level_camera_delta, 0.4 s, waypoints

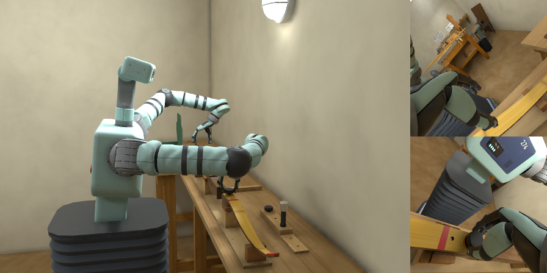R 85 447 1305, -1 100 0, -96 -1 29, 26, tips 8 19 104, 18 56 105, 3 59 105. L -17 365 1813, 1 100 1, 98 -1 18, 58, tips 13 -4 105, 17 -74 105, 3 -75 106. Base. Camera 583, 0 18 98, 100 1 0

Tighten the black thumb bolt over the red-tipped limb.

R500499502500500500499t501499500i500501500m500501500 L500500501500500500501t500500500i500500500m500500500 B500500500
